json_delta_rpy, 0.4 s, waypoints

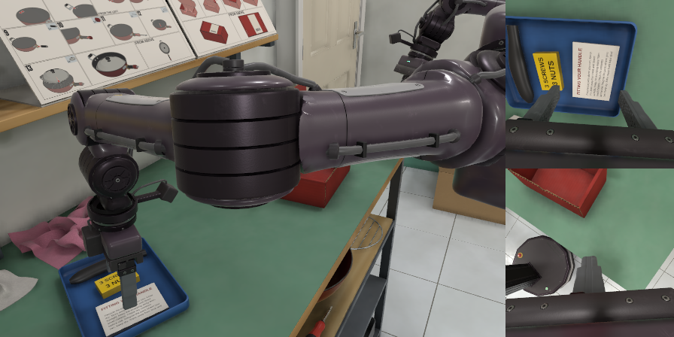R 427 -297 177, 21 39 -90, 80 -60 -8, 0. L 467 514 71, 10 7 -99, -97 22 -8, 83. Base. Camera -52 694 512, 65 -61 -44, -70 -71 -5

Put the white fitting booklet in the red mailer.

{"right": {"position": {"x": -0.5, "y": 0.0, "z": 0.3}, "grip": 0.01}, "left": {"position": {"x": -1.2, "y": -8.0, "z": -57.2}, "rotation": {"roll": -4.3, "pitch": 5.8, "yaw": -0.1}}}
